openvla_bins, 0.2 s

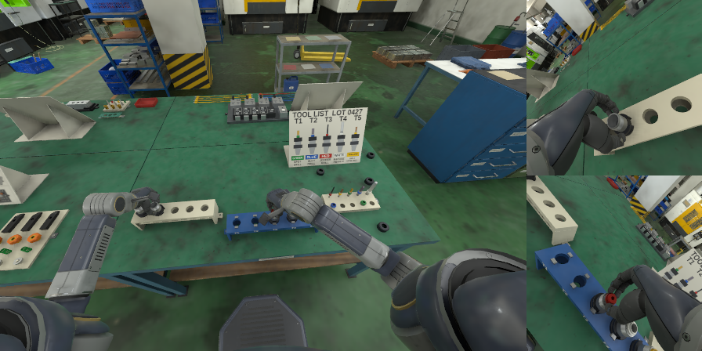R 43 135 662, 0 64 77, -42 -70 58, 17, tips 15 30 124, 23 63 125, 6 62 125, -10 43 56, -22 42 51. L -435 125 701, 0 65 76, 25 74 -62, 39, tips 15 -20 124, 23 -74 125, 7 -74 125, -10 -40 66, -21 -39 60. Base. Camera 741, 0 -64 -77

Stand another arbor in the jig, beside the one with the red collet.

128 128 128 128 128 128 5 128 126 128 128 128 128 128 129 128 128 128 128 128 128 128 128 128 128 128 128 128 101 128 124 128 128 131 128 128 132 128 128 128 128 128 128 128 128 128 128
